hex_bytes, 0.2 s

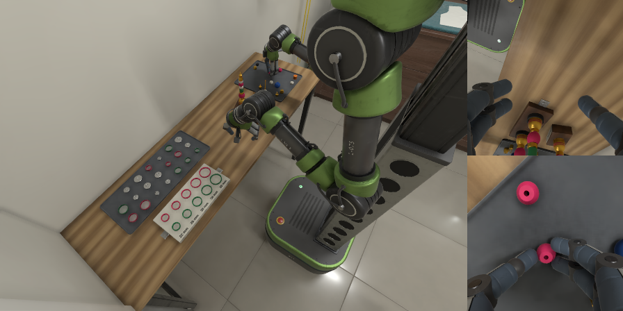R 135 779 1061, 0 100 0, 36 0 -93, 14, tips 0 -17 145, 12 14 147, -12 14 146. L -20 693 575, 6 96 27, -97 0 24, 71, tips 0 45 145, 12 -43 146, -12 -43 147. Base. Camera 1629, -7 82 56, 100 8 0

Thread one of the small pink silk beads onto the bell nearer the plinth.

71A91D6797FF800772EB28008008008008008008008008008008008008008008006E7800800800800800800800800800800800800
